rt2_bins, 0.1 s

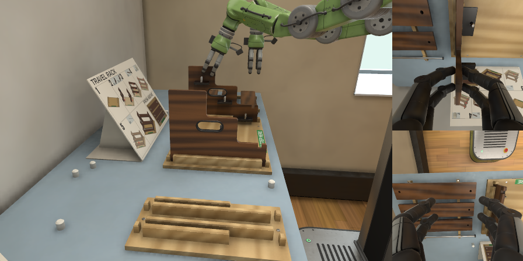R 423 -398 206, 0 0 -100, 0 100 0, 82, tips 18 -49 147, 18 49 147, -18 49 147, -18 -49 147. L 616 -229 220, 42 1 -91, 0 100 2, 10, tips 18 14 144, 18 -12 144, -18 -11 144, -18 14 145. Base. Camera 515 979 458, 11 -92 -38, -99 -12 0

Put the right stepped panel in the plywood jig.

0 128 128 128 128 128 128 89 128 128 128 128 128 128 128 128 128 128 128 128 128 128 134 128 128 128 233 128 131 128 128 125 129 128 124 128 128 130 129 128 128 128
